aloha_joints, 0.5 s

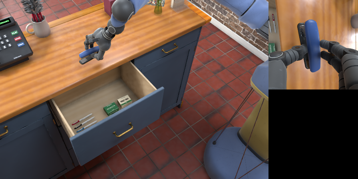R joints 132 57 -135 91 -80 -14 -151, 834 -714 416, 30 -50 -81, -11 -86 49, 25, tips 0 -22 176, 15 24 178, -15 29 178. Torso joints 692. Camera 1201 219 1339, -35 -51 -78, -83 55 1
[2.309, 0.990, -2.349, 1.594, -1.396, -0.252, -2.632, 0.17, 0.000, -0.022, 0.176, 0.015, 0.024, 0.178, -0.015, 0.029, 0.178, 0.692]

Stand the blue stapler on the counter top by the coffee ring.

[2.246, 1.056, -2.333, 1.541, -1.329, -0.313, -2.726, 0.07, 0.000, -0.007, 0.170, 0.015, 0.011, 0.174, -0.015, 0.017, 0.174, 0.693]
